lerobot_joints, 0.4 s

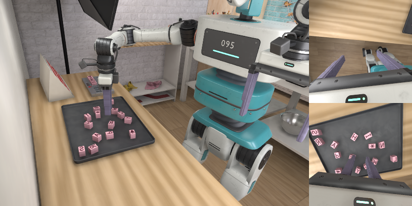R joints 68 63 -69 109 -99 94 80, 425 -317 71, -1 0 -100, -59 -81 1, 42. L joints 105 63 -71 132 118 -108 77, 290 241 254, 0 0 -100, 4 -100 0, 128. Torso joints 388. Base. Camera 810 375 530, -60 -64 -48, -75 66 6
{"right_j1.pos": 68.2, "right_j2.pos": 63.4, "right_j3.pos": -69.4, "right_j4.pos": 109.3, "right_j5.pos": -98.6, "right_j6.pos": 94.3, "right_j7.pos": 79.8, "right_grip.pos": 33, "left_j1.pos": 104.9, "left_j2.pos": 62.9, "left_j3.pos": -70.8, "left_j4.pos": 132.4, "left_j5.pos": 117.9, "left_j6.pos": -108.5, "left_j7.pos": 77.4, "left_grip.pos": 100, "t1.pos": 388.4, "forward.pos": 0.0, "left.pos": 0.0, "turn_left.pos": 0.0}

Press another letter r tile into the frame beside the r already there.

{"right_j1.pos": 67.4, "right_j2.pos": 57.1, "right_j3.pos": -70.8, "right_j4.pos": 107.7, "right_j5.pos": -101.4, "right_j6.pos": 93.6, "right_j7.pos": 95.7, "right_grip.pos": 33, "left_j1.pos": 104.8, "left_j2.pos": 63.0, "left_j3.pos": -70.8, "left_j4.pos": 132.4, "left_j5.pos": 117.9, "left_j6.pos": -108.4, "left_j7.pos": 77.3, "left_grip.pos": 100, "t1.pos": 388.4, "forward.pos": 0.0, "left.pos": 0.0, "turn_left.pos": 0.0}
